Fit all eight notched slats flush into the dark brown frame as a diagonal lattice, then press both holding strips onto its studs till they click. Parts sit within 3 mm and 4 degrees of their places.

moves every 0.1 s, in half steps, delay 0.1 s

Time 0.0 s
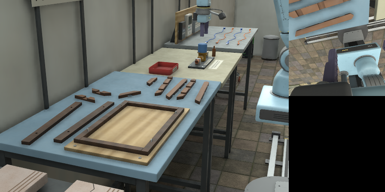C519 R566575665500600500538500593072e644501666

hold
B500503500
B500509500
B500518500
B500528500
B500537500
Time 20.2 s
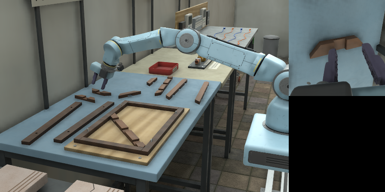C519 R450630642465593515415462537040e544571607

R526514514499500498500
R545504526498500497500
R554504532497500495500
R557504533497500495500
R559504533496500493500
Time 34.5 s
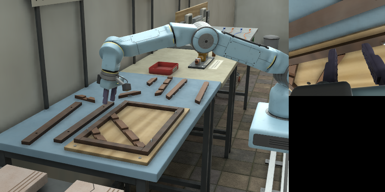C519 R461621573480598501537506593040e551561581

R473500555518440513500
R473498555518442513500
R475498557518442513500
R475500557520442513500
R473500555523442514500
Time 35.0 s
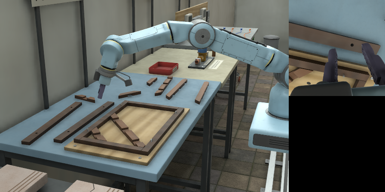C519 R454620588467594503481490598040e551560592

R473498555525442513500
R473498558526444512500
R472498556526446512500
R473500555528446511500
R475498557531446511500
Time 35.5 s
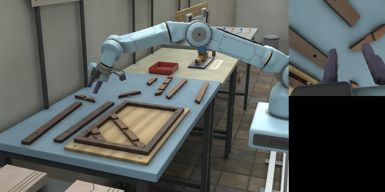C519 R446620603455589505438464569040e550562602

R475498557531446511500
R474500552530448509500
R476504548530454509500
R479508542527462509500
R486512533520470506500
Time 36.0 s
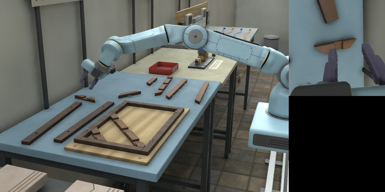C519 R439620617444583506420444522040e549568611

R490518521514480503500
R494518513508490502500
R498514504504496502500
hold
hold
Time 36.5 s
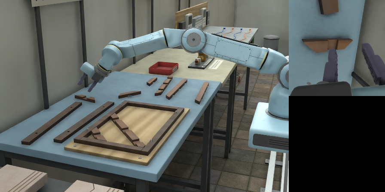C519 R438624621441581507420441510040e548570613

hold
hold
hold
R500518500
R503536501499500498500
R503538501
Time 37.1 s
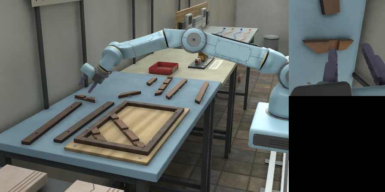C519 R438628621442581507420441510040e548572614

R505526504
R519516519501500497500
R533506536500500496500
R542506547498500494500
R546506549499500491500
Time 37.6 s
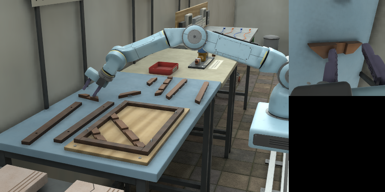C519 R444631627444583506418444510040e551566619

R548506550499500491500
R550506551499500491500
R548506552498500489500
R547506551500500488500
R548506552499500487500
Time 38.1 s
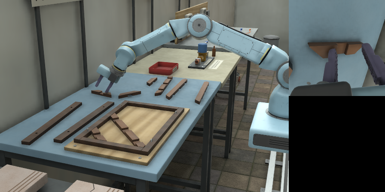C519 R457631641451587506414450510040e558558629

R550506551499500487500
R548506552499500487500
R550506551499500487500
R548506552499500487500
R548506552499500487500
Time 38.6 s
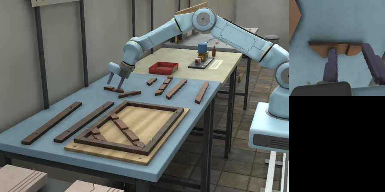C519 R470631654461592505409461511040e564554638

R548506552499500487500
R550506551499500487500
R550508551499500487500
R548508552498500485500
R546508549498502485500
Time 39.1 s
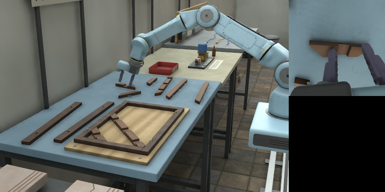C519 R482632668472596503405472511040e569552646

R540508543499502487500
R532506534499500491500
R523506525500500493500
R514504515
R504502507
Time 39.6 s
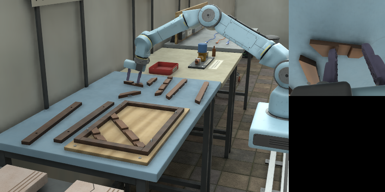C519 R490632675479598502403479512040e572552650

R501492502
R501484502500502500500
R498484501497514499500
R497492499493528497500
R496496498491544496500
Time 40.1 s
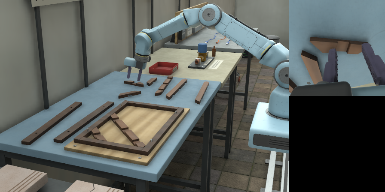C519 R490629676480598502405480523040e571551648

R497496499490556495500
R496494500490562495500
R496494500490564495500
R496494500490564495500
R494494502490562495500
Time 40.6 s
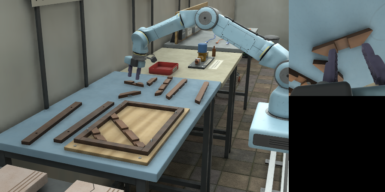C519 R489628676486599501433490574040e567554644

R496494500491564494500
R496494500494566494500
R494494499494564494500
R496494500494564494500
R496494500494564494500
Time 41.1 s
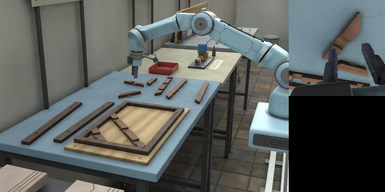C519 R487626676492600501489498599040e562558640

R496496500494562494500
R496494500496560493500
R496494500498558494500
R497496499500550496500
R500498500498538497500
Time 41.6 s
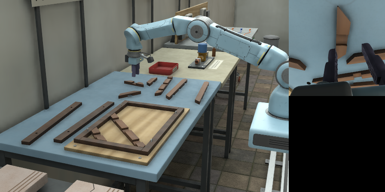C519 R486624676498600500543501590040e559564638

R498498501498528497500
R498498501499520498500
hold
R500500500500502500500
hold
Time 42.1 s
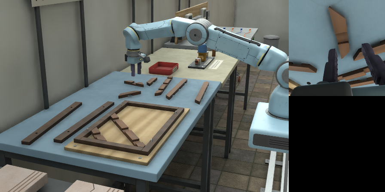C519 R486624676499600499557501582040e558566638

hold
R500518500
R497536499501500497500
R496540498
R498534497
